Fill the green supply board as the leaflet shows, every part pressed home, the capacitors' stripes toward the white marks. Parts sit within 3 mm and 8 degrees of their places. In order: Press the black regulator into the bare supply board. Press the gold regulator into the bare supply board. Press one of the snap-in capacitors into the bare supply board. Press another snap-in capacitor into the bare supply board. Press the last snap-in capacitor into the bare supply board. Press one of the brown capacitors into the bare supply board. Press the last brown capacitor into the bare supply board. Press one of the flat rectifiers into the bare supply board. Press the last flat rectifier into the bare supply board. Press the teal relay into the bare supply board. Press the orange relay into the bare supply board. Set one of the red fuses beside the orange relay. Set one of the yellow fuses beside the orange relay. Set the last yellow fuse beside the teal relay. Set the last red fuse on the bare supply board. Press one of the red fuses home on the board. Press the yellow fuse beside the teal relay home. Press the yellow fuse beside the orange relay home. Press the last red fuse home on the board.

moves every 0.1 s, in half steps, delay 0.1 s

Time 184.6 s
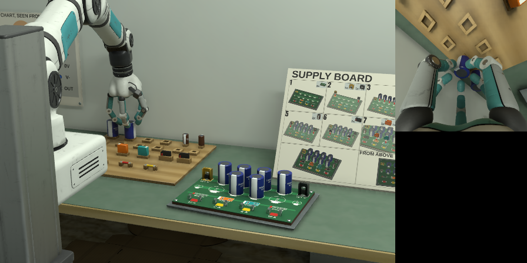C518 R446637712507599516410499545041t500472646i526492646m516523646r483523646l473491646e431537608

R503510496
hold
R501498497
hold
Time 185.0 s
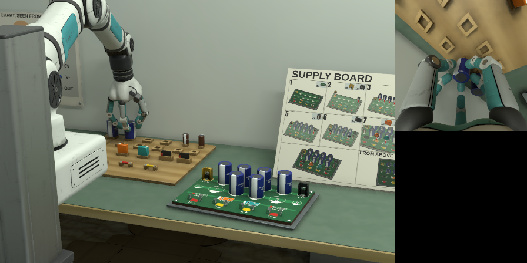C518 R446638712507599515410499545041t500472646i526492646m516523646r483523646l473491646e431538608

hold
Rt500501500i499500500m500499500r501499500l501500500
Rt500504500i496501500m498497500r503497500l504501500
hold
Rt500504500i496501500m498497500r503497500l504502500
Rt500504500i495502500m498497500r503496500l504502500
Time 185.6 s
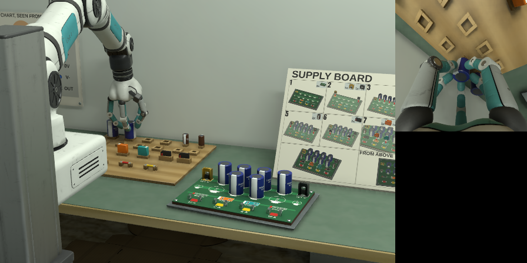C518 R446638712507599516411499545034t500475646i523492647m515520646r485520647l476492646e431538608

Rt500504500i500501500m497496500r499500500l504502500
Rt500507496i489504494m493491494r507490494l511504494
Rt500523486i467511477m480473478r520472477l532510477
Rt500535472i454515455m472461455r529461455l545514455
Rt500537469i452515449m471460450r530459450l547515450
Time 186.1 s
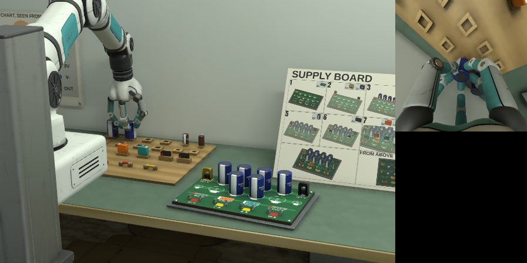C518 R446638712507599515411499545029t500479645i521493646m513518646r487519646l479493646e431538608

Ri453515450l546516451
Rr528459451l546515452
Rt500535471l546515453
R501494497
